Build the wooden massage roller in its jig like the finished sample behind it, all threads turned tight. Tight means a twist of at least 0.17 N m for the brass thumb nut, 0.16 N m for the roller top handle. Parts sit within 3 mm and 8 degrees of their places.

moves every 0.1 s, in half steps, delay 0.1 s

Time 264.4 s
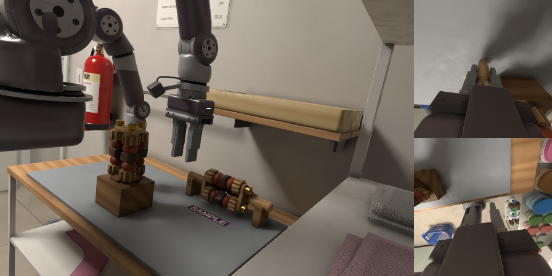C510 R494541399500600501578500437031e470420377 L447584486501600501571500429029e420467460

L499424496
L499398491
L498382482
L499382477498496501500
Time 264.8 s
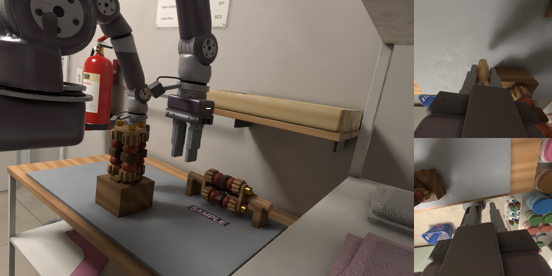C510 R494541399500600500578500437031e470420377 L447565484501600501570500429029e417451456

L500398474498490501500
L500416474498474501500
L500422471498450501500
L501424468498428501500
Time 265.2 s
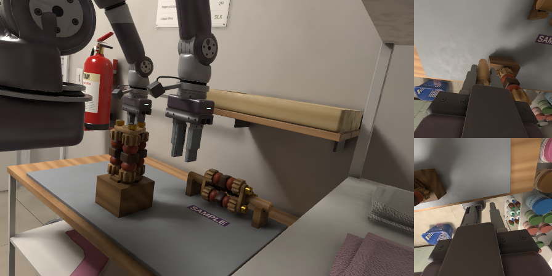C510 R494541399500600500578500437031e471420377 L447546478501600501583500444029e412437448

L500428467500414500500
L500432467500408500500
L500436464498404501500
L501440461498404501500
